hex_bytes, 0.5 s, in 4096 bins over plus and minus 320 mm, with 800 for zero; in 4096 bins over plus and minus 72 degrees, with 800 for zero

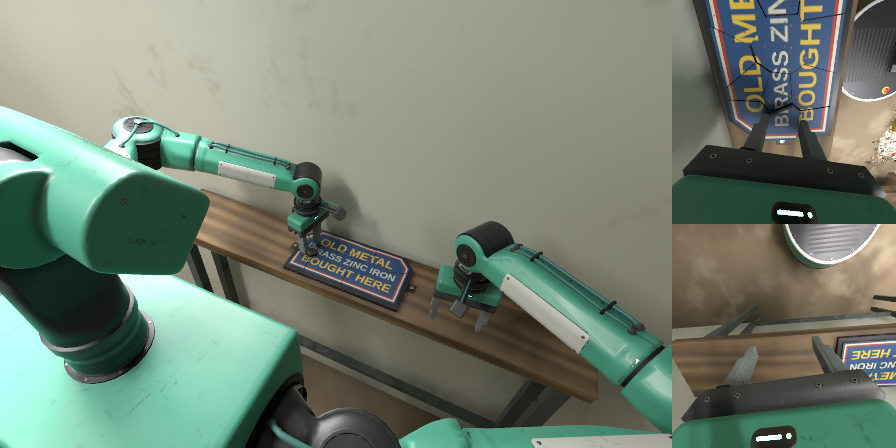R 247 658 435, 0 100 0, -94 0 34, 80. L -68 738 726, 0 100 0, -61 0 -79, 44. Base. Camera 780, 0 68 74, 100 0 0

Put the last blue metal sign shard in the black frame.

80080080080080080044E7FE80183D80B7FB800A9B800800800
